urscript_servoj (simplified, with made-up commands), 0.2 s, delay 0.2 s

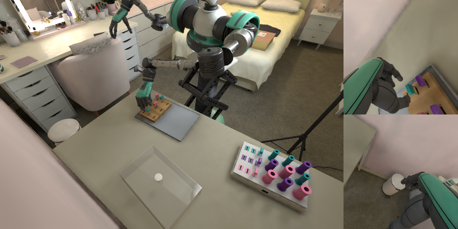R joints -4 63 48 129 74 -98 18, 382 -404 307, 0 0 -100, 100 0 0, 96, tips 15 -12 123, 21 106 124, 4 106 125, -13 107 122, -28 104 102. L joints 98 16 -108 94 53 -90 95, 523 40 91, -7 23 -97, -96 -29 0, 21, tips 15 -21 124, 15 -72 125, 7 -43 74, -10 -41 66, -22 -39 59. Torso joints 236. Base. Camera 823 643 719, -42 -54 -73, -78 63 -2
right: servoj([-0.0700, 1.1036, 0.8384, 2.2523, 1.2939, -1.7084, 0.3100])
right: rq_move(0)
right: set_thumb([0.015, -0.012, 0.123])
right: set_index([0.021, 0.106, 0.124])
right: set_middle([0.004, 0.106, 0.125])
right: set_ring([-0.013, 0.107, 0.122])
right: set_little([-0.028, 0.104, 0.102])
left: servoj([1.7028, 0.2851, -1.8775, 1.6339, 0.9273, -1.5684, 1.6667])
left: rq_move(199)
left: set_thumb([0.015, -0.021, 0.124])
left: set_index([0.015, -0.072, 0.125])
left: set_middle([0.007, -0.043, 0.074])
left: set_ring([-0.010, -0.041, 0.066])
left: set_little([-0.022, -0.039, 0.059])
set_torso([0.236])
set_base([0.000, 0.000, 0.0000])

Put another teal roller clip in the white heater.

right: servoj([-0.0703, 1.1028, 0.8390, 2.2523, 1.2939, -1.7088, 0.3095])
left: servoj([1.6606, 0.2756, -1.8982, 1.6054, 0.8899, -1.5402, 1.6798])
left: rq_move(198)
left: set_middle([0.007, -0.044, 0.074])
left: set_little([-0.021, -0.039, 0.059])
